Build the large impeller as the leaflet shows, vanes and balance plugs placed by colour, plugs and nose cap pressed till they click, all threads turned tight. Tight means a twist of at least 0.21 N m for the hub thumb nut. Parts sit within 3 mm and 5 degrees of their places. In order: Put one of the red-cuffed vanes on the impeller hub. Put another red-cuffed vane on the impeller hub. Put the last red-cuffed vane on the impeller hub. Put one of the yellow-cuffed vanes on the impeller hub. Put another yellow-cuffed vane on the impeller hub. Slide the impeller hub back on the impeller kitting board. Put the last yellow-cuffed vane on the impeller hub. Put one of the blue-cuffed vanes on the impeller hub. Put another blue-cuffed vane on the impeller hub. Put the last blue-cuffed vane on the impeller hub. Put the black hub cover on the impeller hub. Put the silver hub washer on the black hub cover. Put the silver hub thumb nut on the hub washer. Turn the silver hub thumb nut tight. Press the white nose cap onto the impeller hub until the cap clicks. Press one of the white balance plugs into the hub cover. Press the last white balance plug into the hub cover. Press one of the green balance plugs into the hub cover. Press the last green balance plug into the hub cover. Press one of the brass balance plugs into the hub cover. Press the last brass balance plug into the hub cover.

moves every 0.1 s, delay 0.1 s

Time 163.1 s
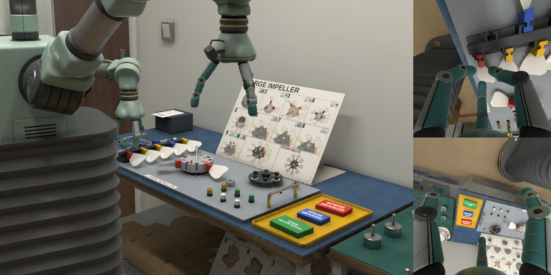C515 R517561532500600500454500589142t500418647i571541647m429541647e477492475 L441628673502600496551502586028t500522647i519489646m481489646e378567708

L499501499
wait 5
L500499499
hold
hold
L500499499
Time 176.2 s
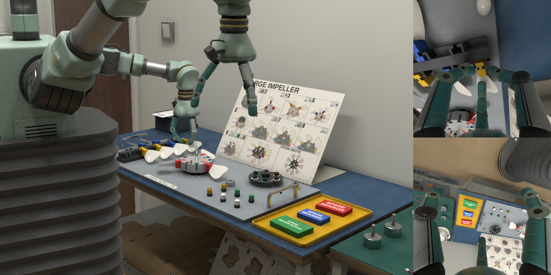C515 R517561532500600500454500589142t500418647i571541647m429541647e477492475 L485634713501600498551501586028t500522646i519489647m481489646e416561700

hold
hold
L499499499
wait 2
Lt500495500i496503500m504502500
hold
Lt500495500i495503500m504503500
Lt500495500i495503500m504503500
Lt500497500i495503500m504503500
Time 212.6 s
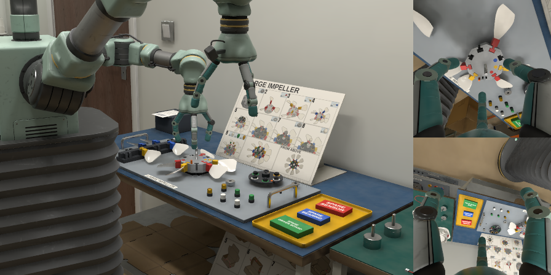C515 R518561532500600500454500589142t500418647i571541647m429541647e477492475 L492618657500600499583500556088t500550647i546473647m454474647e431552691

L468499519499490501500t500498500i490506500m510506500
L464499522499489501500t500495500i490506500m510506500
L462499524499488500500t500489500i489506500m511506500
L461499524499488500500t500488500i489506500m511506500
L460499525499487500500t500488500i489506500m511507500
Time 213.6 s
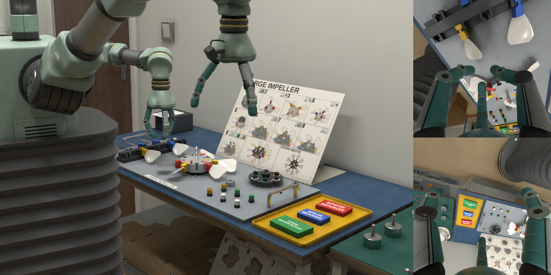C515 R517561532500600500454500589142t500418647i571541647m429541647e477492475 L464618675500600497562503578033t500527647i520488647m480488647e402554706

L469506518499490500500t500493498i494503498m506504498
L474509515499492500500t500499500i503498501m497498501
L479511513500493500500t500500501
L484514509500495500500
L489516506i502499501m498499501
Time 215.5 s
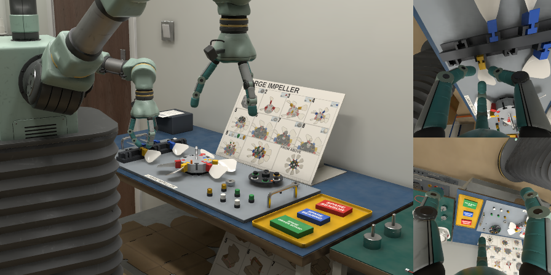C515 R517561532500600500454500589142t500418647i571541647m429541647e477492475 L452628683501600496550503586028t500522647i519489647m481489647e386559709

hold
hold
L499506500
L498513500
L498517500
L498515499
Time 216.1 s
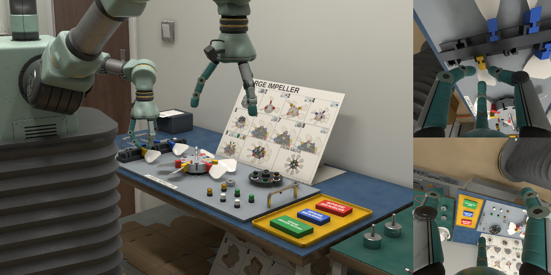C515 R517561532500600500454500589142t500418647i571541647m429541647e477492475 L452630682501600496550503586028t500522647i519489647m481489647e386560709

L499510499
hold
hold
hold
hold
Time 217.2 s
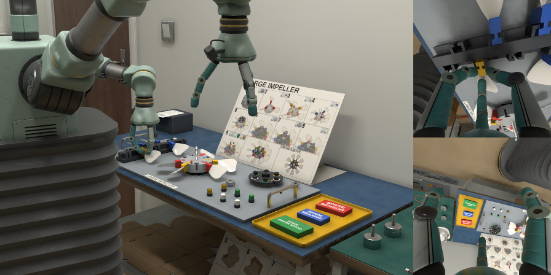C515 R517561532500600500454500589142t500418647i571541647m429541647e477492475 L452634682501600496550503586017t500517647i514492647m487492647e386562708

Lt500496499i497502498m503502498
Lt500490496i491506494m509506494
Lt500487494i487508491m512508492
Lm509507494
Lt500488494i489509493m503506498
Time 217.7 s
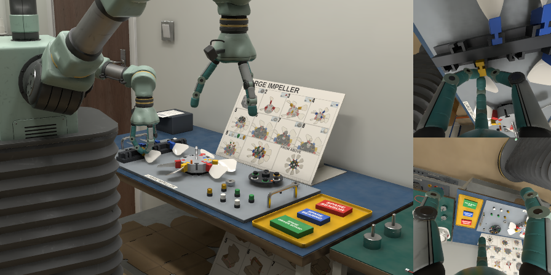C515 R517561532500600500454500589142t500418647i571541647m429541647e477492475 L452634682501600496550504586008t500516646i510493646m495495643e386562708

Lm500505499
Lt500487494i490510493m500505500
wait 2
L500487500
L500475500501502500500i490511493m498505500
L504460498500512500500
L508455497499525499500t501486493i491512493
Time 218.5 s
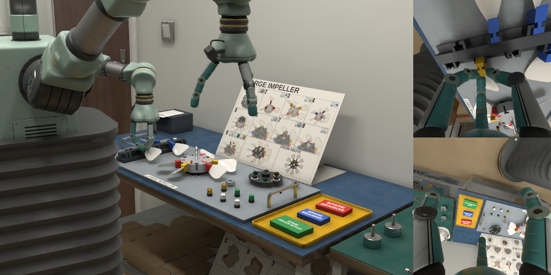C515 R517561532500600500454500589142t500418647i571541647m429541647e477492475 L452630683501600496551503586007t500516647i509493646m495495643e386561709

L515462494498543499500
L521474493497558499500e528477497
L525487492496567500500i492513492m499503500
L526494492496572501500t501484492i490515491m500504499
L527497492496573501500t501483490i489516489m502505498
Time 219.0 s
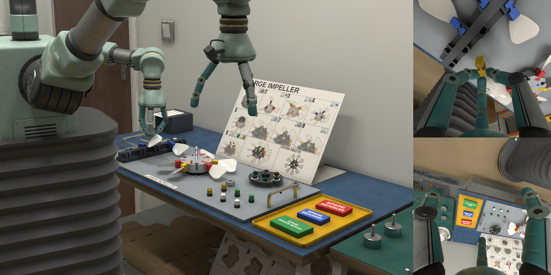C515 R517561532500600500454500589142t500418647i571541647m429541647e477492475 L459619680498600493592505538007t500516647i509493646m494496644e392552708

L527498491496573501500t501482490i487517488m503507497
L527498491496573502500t501483491m503506498
L527498491497573503500t501483491
L526498491498574503500t501483491i488518488m502506498
L526498491499574503500
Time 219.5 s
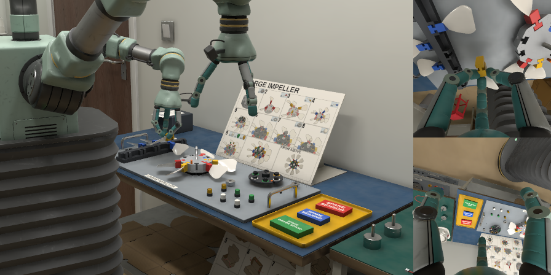C515 R517561532500600500454500589142t500418647i571541647m429541647e477492475 L469619677488599495583507445006t500516646i509493645m495496644e409547703

L526499491500574504500
L526499490500574504500t501482490m501505499
L526499490501573504500
L525499490502573504500
L524499491503571503500t501482490i488518488m500505499
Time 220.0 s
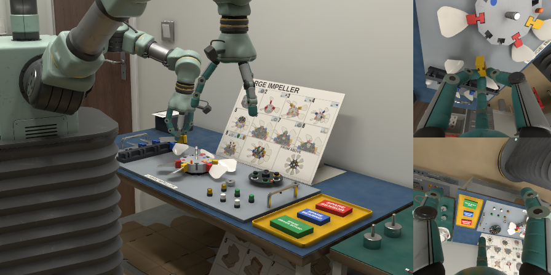C515 R518561532500600500454500589142t500418647i571541647m429541647e477492475 L480619674484598510499510400006t500516646i509493645m495496644e425540694

L522501492503567502500
L518507493503555502500
L513513495502542501500
L508517497501526500500
L503516499t501484492i490516491m499504500
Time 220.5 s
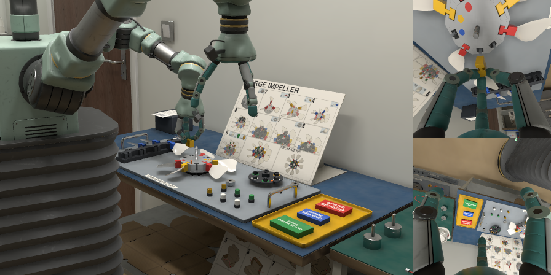C515 R517561532500600500454500589142t500418647i571541647m429541647e476492475 L488621672494597523429512431006t500516646i509493645m495496644e433536688

L501511500t501487493i492513492m498502500
L499505500t501487493
Lt501487493i492514492
L498499500500500500500t501485492
hold
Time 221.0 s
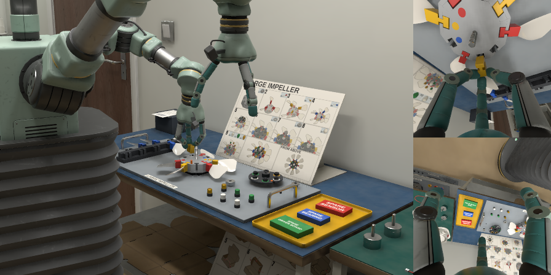C515 R517561532500600500454500589142t500418647i571541647m429541647e477492475 L489625672496597523424512436007t500516646i509493645m494496644e434539688

Lt501486493
L499499500
L499502501501502499500
L499504501502504498500
L498504501
L498502501501502498500
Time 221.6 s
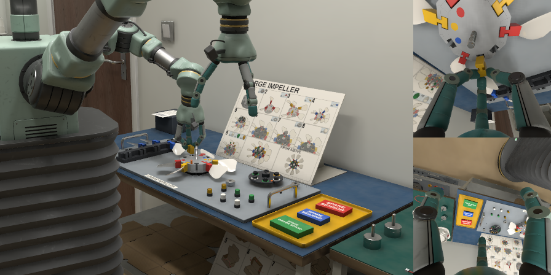C515 R518561532500600500454500589142t500418647i571541647m429541647e477492475 L489626672497597524423513438007t500516646i509493645m494496644e434539688

hold
hold
L499499500
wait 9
L498500501
L499501501
L499503501
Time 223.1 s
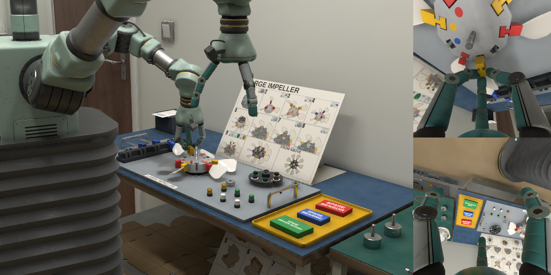C515 R517561532500600500454500589142t500418647i571541647m429541647e477492475 L489627672499597525422515439007t500516646i509493645m494496644e433539688

L499504501
L499506500
L498508500
L498511500
L498512500
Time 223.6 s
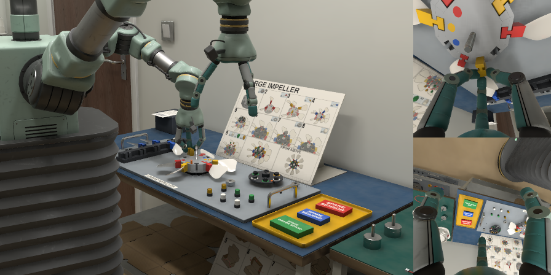C515 R518561532500600500454500589142t500418647i571541647m429541647e477492475 L489629672499597525422514439007t500516646i509493645m494496644e434541688

L499511500
L499508500
hold
L498502500
Lt501485492i492515492m500503500
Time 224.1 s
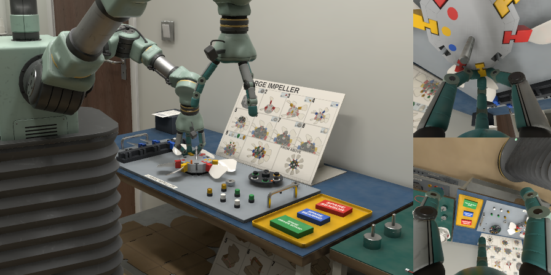C515 R517561532500600500454500589142t500418647i571541647m429541647e477492475 L489633672499597525422515439007t500516646i509493645m494496644e434543688

Lt501483491i490516490m501504499
Lt501482490i489518489m503505498
Lm502504499
Lt501486493i489510492m501503499
L498502500t500495498i497505498m500501500
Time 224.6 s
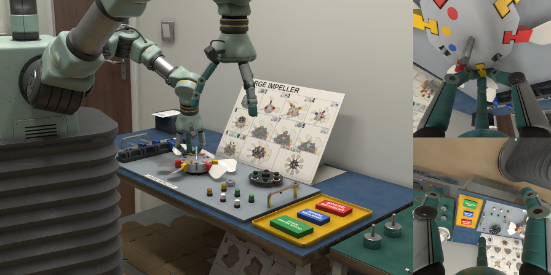C515 R517561532500600500454500589142t500418647i571541647m429541647e477492475 L489633672499597525422515439007t500516646i508493645m494496644e434544688

Lt500501500i501500500m499500500
Lt500502500i503500500m498499500
Lt500503500i504499500m497498500
L498500501t500504499i505499500m496497500
L498498501t500505500i510498502m491495502
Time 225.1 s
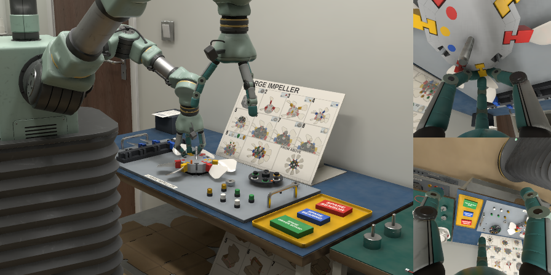C515 R518561532500600500454500589142t500418647i571541647m429541647e477492475 L489633672499597525422515439011t500519647i508491644m492495644e434544688

L498487501t500503500i512498502m491495502
L496476503t500500501i512498503
L487467515498497499500t500499500i510499502m496498501
L475466531496493499500i504500501
L461474549493489499500i498500500m498500501
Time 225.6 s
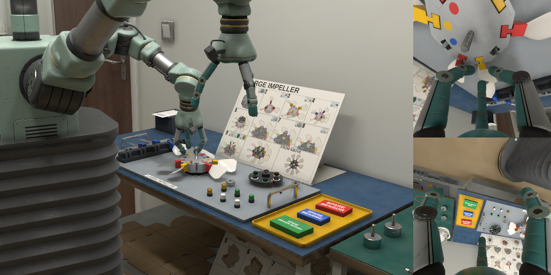C515 R518561532500600500454500589142t500418647i571541647m429541647e476492475 L488628673499597524422515439029t500522647i522488647m483489646e432540689

L451484560491486499500i496501499
L445493568491485498500m499500500
L443498569491484498500
L445499567491484497500i499500500
L450501561492485497500
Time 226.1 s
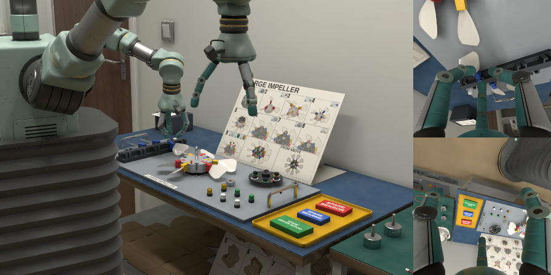C515 R517561532500600500454500589142t500418647i571541647m429541647e477492475 L471622695498599514434509425028t500522646i520489646m481489646e408538703

L459506549494488497500
L469512537496491498500
L480515522
L490515512
L496510504
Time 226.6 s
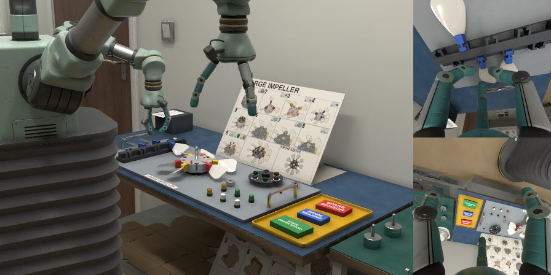C515 R517561532500600500454500589142t500418647i571541647m429541647e477492475 L455625714500600505447504415028t500522646i519489647m481489646e389542708

hold
L499501499500500500500
hold
hold
hold
hold
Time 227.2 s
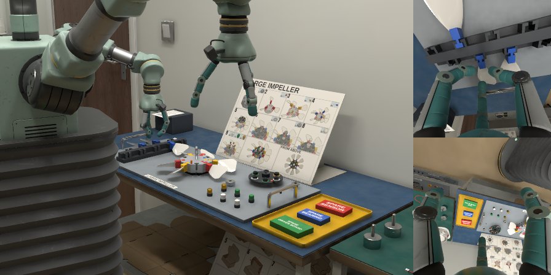C515 R517561532500600500454500589142t500418647i571541647m429541647e477492475 L454628715500600505448504415028t500522646i519489647m481489646e388544708

hold
L500498499
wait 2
L500506498500499500500
L501513498499498500500
L501517498
L501515498
L500509499
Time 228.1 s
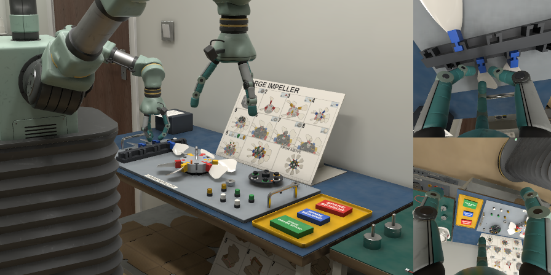C515 R517561532500600500454500589142t500418647i571541647m429541647e477492475 L455632714499600504449503414028t500522646i519489647m481489646e390546708

hold
hold
hold
Lt500496500i496502500m503502500
L499499499m504502500
Lt500496500i496502500m504502500
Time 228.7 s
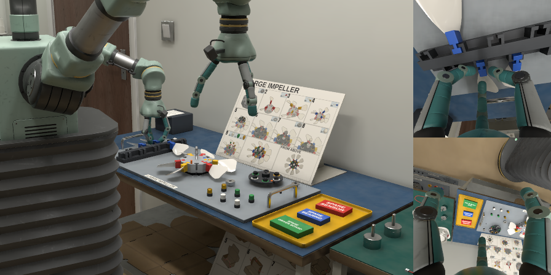C515 R517561532500600500454500589142t500418647i571541647m429541647e477492475 L455634714499600504449503414026t500521646i518489647m481490646e390547708

Lt500496500i496503500m504502500
Lt500496500i496503500m504502500
Lt500501500i496503500m504502500
Lt500501500i499500500m504503500
Lm505503500
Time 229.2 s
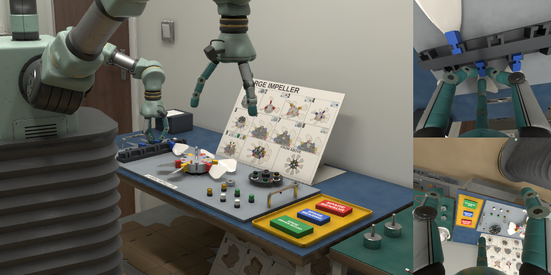C515 R517561532500600500454500589142t500418647i571541647m429541647e477492475 L455634714499600504449503414016t500517647i514492647m487492647e390547708

Li500500499m505503500
Lm506504499
Lm506505499
Lt500498499
Lt500493497i492505496m509507494
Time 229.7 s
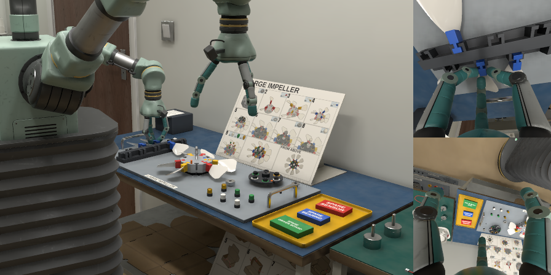C515 R517561532500600500454500589142t500418647i571541647m429541647e477492475 L455634714499600504449503414014t500518647i513492647m491493648e390547708

Lt500487494i486509492m515511489
Lt500484492i482511489m518514485
Lt500484492m514512489
L499499499500500499500m513512490
Lm512512490
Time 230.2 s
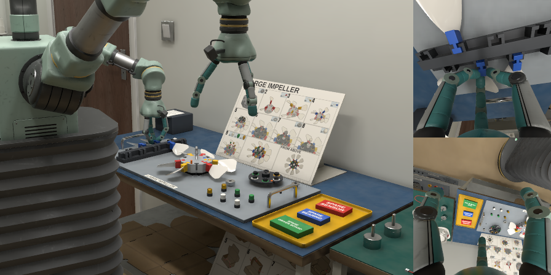C515 R517561532500600500454500589142t500418647i571541647m429541647e477492475 L455634714499600504449503414007t500516646i510493645m497494645e390547708

Li485511490
hold
hold
L499489499
L500477497
L503464491501498501500t500484492i486512490m511513491
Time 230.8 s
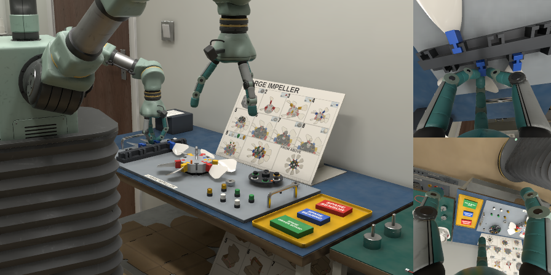C515 R517561532500600500454500589142t500418647i571541647m429541647e477492475 L455634714500600504449503414007t500516646i510493645m497494645e390547708

L507457481502496501500
L516462464503493503500
L525471448505490504500
L532484435506487505500i485512489m509512492
L536492428507486505500
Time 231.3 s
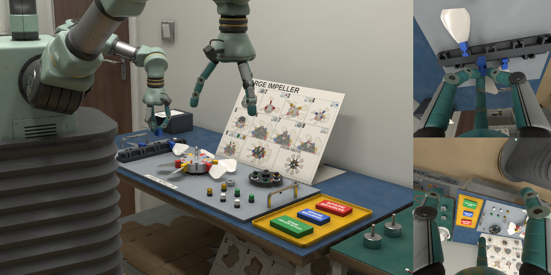C515 R517561532500600500454500589142t500418647i571541647m429541647e477492475 L459620706498600506455505411007t500516646i510494645m497495645e394540707

L537496425507485506500
L536498424506485506500
L533500429506486506500
L529503436505487505500i485513489m508513493
L523509450504490504500
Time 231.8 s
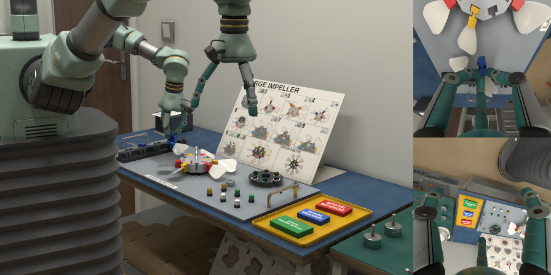C515 R518561532500600500454500589142t500418647i571541647m429541647e477492475 L473619678488598514472510405007t500516646i510494645m497495645e420537697

L515515465502493503500
L508516480501496501500
L503515491
Lm506513493
hold
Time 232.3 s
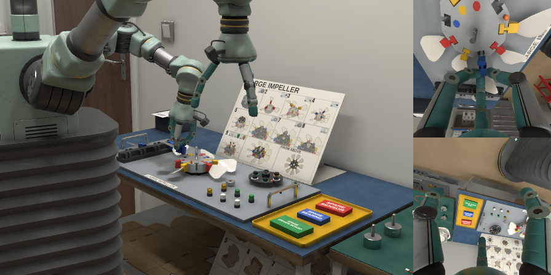C515 R518561532500600500454500589142t500418647i571541647m429541647e477492475 L480624664482597516481513403007t500517646i510494645m497495645e434540688

L499501500
hold
hold
Lt501483491m505513494
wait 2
L498499501
hold
L498499501
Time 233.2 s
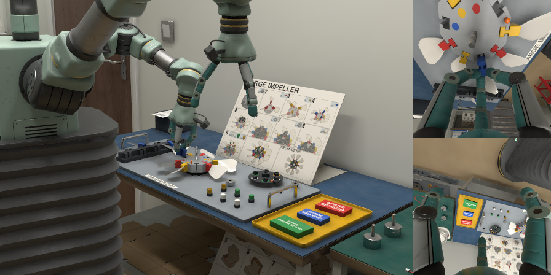C515 R517561532500600500454500589142t500418647i571541647m429541647e477492475 L480625664483597516481513403007t500517646i510494645m497495645e434541688

L498499501
hold
Lt501482491i486514489m505512495
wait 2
L498498501497499493500
L497498502494498487500
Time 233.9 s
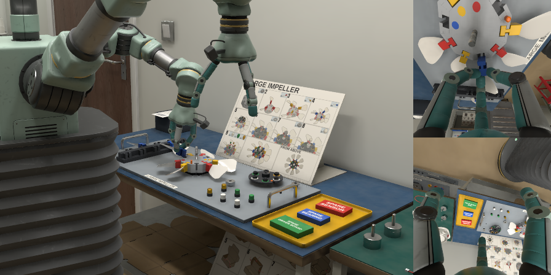C515 R517561532500600500454500589142t500418647i571541647m429541647e477492475 L480625664483597516481513403007t500517646i510495645m497495645e434541688

L496500502493497485500
L496502502495498488500
L497502501497499493500
hold
hold
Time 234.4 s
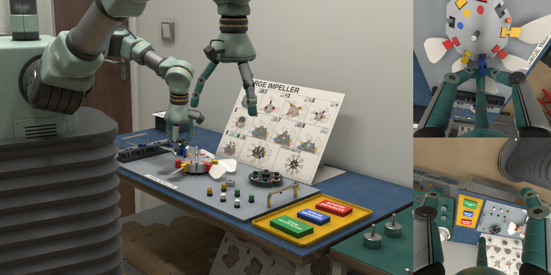C515 R517561532500600500454500589142t500418647i571541647m429541647e476492475 L480626665497599510485509402007t500517646i510495645m497495645e425544695

Lt501482490i485514488m504512495
L499499500
hold
hold
hold
hold
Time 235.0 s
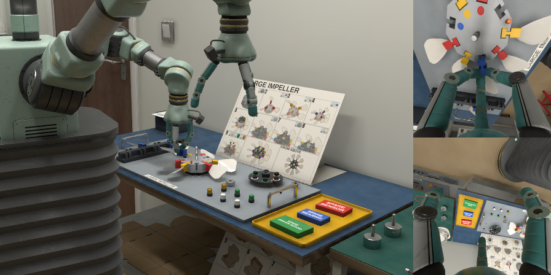C515 R517561532500600500454500589142t500418647i571541647m429541647e477492475 L480626665497600509485509401007t500517646i510495645m497495645e425544695

hold
L499500500500499499500
L499501499501499498500
L499503499
L499504499
L498507500
L499509500
L499511500t501482490i485515487m504511495
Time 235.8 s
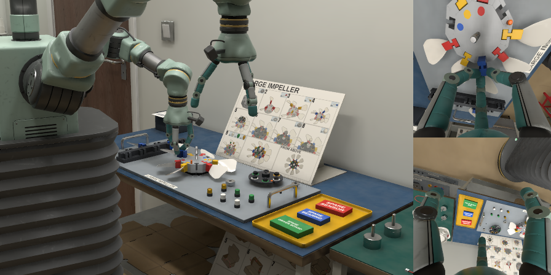C515 R517561532500600500454500589142t500418647i571541647m429541647e477492475 L480628665499599510486510401007t500517646i510495645m497495645e425545695

L499511500
L498510500
L498508500
L499505500
hold
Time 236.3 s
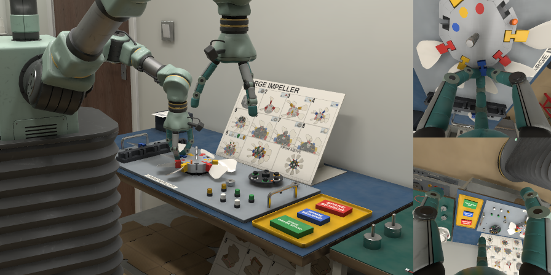C515 R517561532500600500454500589142t500418647i571541647m429541647e477492475 L480632665499599510486510401007t500517646i510495645m497495645e425548695

hold
hold
Lt501486493i488510491m504506497
L499500500t500495498i496504497m501503499
Lt500501500i501500500m499500500
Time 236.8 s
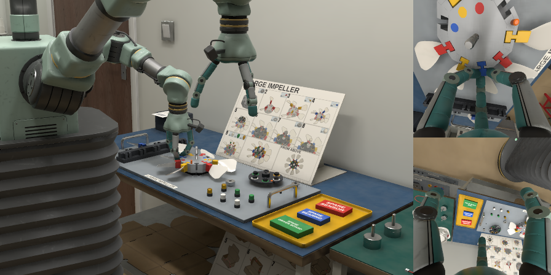C515 R517561532500600500454500589142t500418647i571541647m429541647e477492475 L480633665499599510486510401007t500517646i510495645m497495645e425549695

Lt500502500i502499500m498499500
L498499501t500503500i503499500m497499500
L498497501t500504500i504499500m496498500
L497487501t500506500i507497501m487494501
L495476503t500503500i508496501m488495501
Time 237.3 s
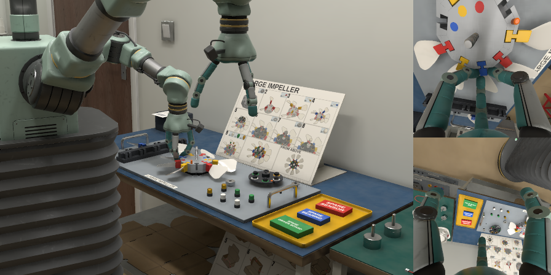C515 R517561532500600500454500589142t500418647i571541647m429541647e477492475 L480633665499599510486510401014t500521646i513493645m494493646e425549695

L486468514499504500500t500499500i505497501
L473467529498508500500m495499500
L459476545498513501500
L448485556497517501500
L443494563497519502500
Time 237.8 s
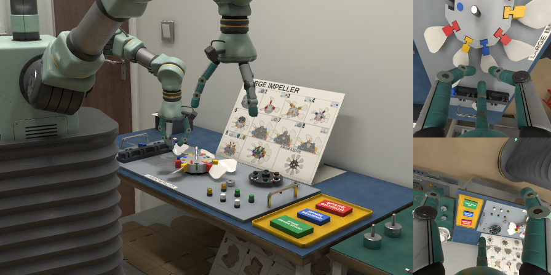C515 R518561532500600500454500589142t500418647i571541647m429541647e477492475 L474623672500600509480509402028t500522646i519489646m482489646e415542700

L441497565497520502500
L443500562497519502500
L448502556497518502500
L458507546498515501500
L468512534499511501500
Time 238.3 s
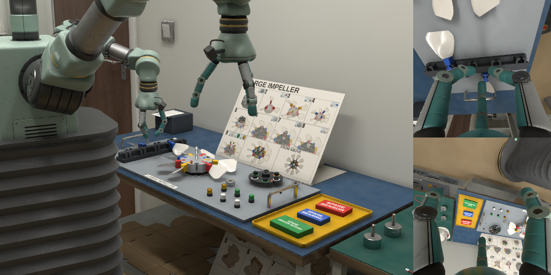C515 R517561532500600500454500589142t500418647i571541647m429541647e477492475 L452622696499600505456504410028t500522646i519489646m481489646e387541708

L480515521
L490514510500503501500
L496510504
L498505500
hold
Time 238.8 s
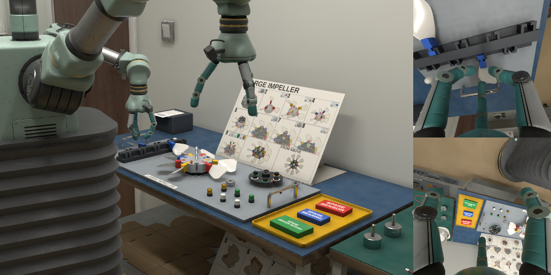C515 R517561532500600500454500589142t500418647i571541647m429541647e477492475 L444628705499600503447502415028t500522646i519489646m481489646e379544709

hold
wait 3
L500498499
L501498498
hold
hold
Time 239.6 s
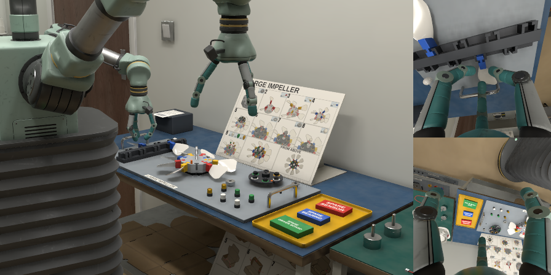C515 R517561532500600500454500589142t500418647i571541647m429541647e477492475 L444628705498600504447502415028t500522646i519489646m481489646e379544709

hold
hold
L499506499500499499500
L499513498500497499500
L499517498
L499515499
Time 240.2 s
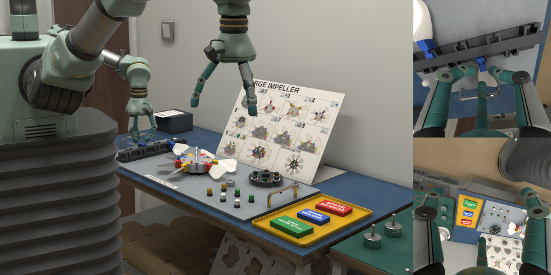C515 R517561532500600500454500589142t500418647i571541647m429541647e477492475 L444630704499600503448503414028t500522646i519489646m481489646e379545709

L499510499
hold
L499501499
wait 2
Lt500495500i496502500m503502500
hold
